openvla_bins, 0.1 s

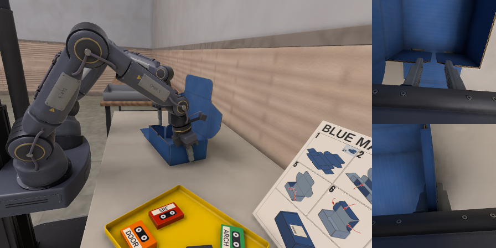R 15 129 801, 21 87 44, 47 30 -83, 10. L -98 -9 971, -1 97 24, -88 11 -46, 39. Base. Camera 397, 6 -95 -32

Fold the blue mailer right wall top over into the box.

128 127 128 128 128 128 21 128 124 127 128 128 128 92 128 128 128
